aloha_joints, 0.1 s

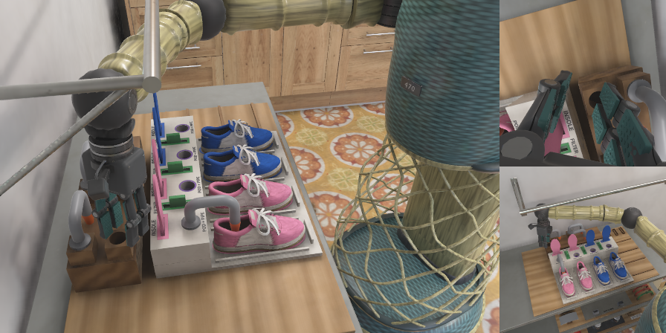R joints 92 14 95 69 -92 -89 15, 908 75 166, 9 9 -99, 65 -76 -1, 40. Torso joints 557. Base. Camera 971 645 721, -37 -69 -63, -88 47 0
[1.605, 0.249, 1.663, 1.206, -1.599, -1.556, 0.256, 0.35, 0.557, 0.000, 0.000, 0.000]

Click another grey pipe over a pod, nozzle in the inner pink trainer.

[1.577, 0.358, 1.710, 1.269, -1.558, -1.542, -0.014, 0.35, 0.560, 0.000, 0.000, 0.000]
